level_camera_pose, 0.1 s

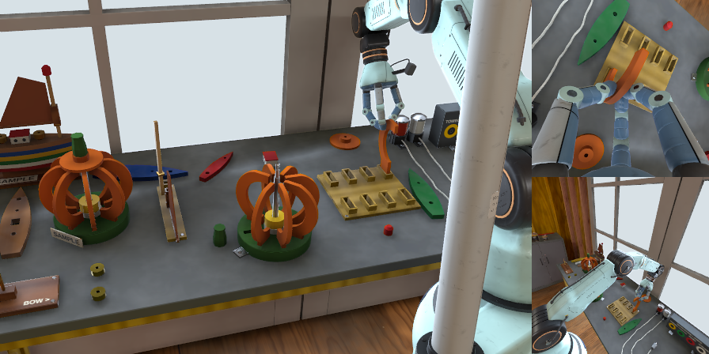R 302 603 1154, 16 82 -55, -96 0 -27, 2, tips 0 -13 145, 4 5 145, -6 5 143. Base. Camera 737, 2 55 83, 100 -3 0
R575651539516582445404500473002t500500500i500500500m500500500 B500500500

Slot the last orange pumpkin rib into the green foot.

R574646537516583447405499470035t500531479i468478465m529481471
